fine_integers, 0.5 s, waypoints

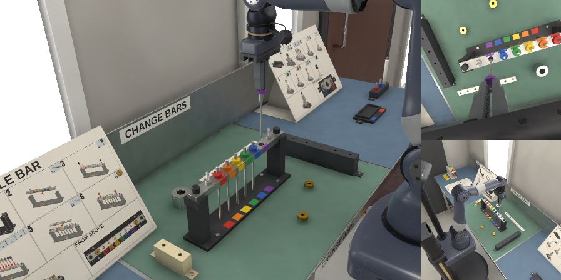R 482 12 325, 1 0 -100, -1 100 0, 7. Base. Camera -71 863 712, 58 -67 -47, -77 -63 -6
48227,1215,32538,-111,31366,-62,677,0,0,0

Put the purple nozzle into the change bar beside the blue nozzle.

48240,1230,22609,-107,31366,-65,0,2,-1,0
